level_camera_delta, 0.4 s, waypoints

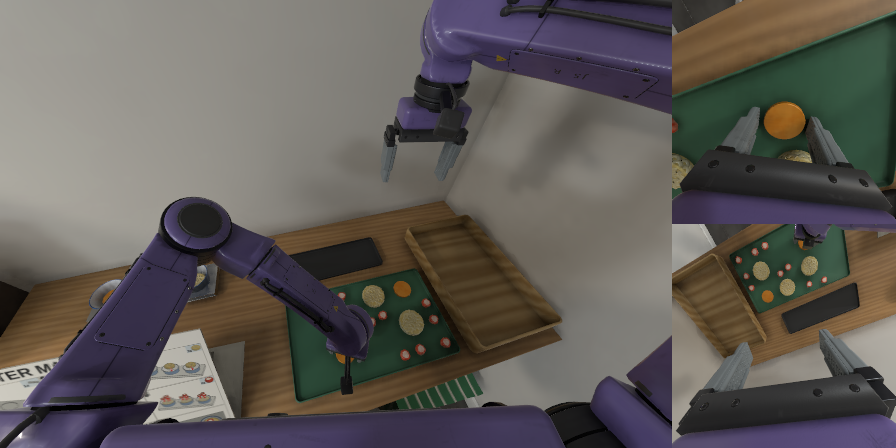R 144 253 345, 0 100 0, -100 0 -4, 94. L 28 691 135, 0 100 0, -97 0 26, 66. Base. Head -2 49. Camera 1531, 0 76 65, 100 0 0

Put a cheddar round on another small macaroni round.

R500500500 L500485500500501500483 B500500500
